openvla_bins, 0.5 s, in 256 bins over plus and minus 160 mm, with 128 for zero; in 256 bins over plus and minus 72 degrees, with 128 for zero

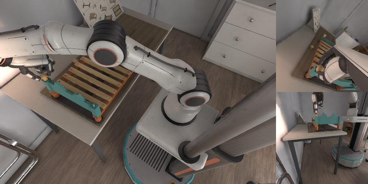R -454 -84 757, -8 54 84, 59 -65 48, 25, tips 21 42 176, 34 88 177, 9 89 178, -14 58 82, -30 58 75. Base. Camera 1617, 8 -53 -84

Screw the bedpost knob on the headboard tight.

128 129 128 131 108 97 60 127 123 128 128 132 128 128 132 128 128 128 128 128 128 128 128 128 128
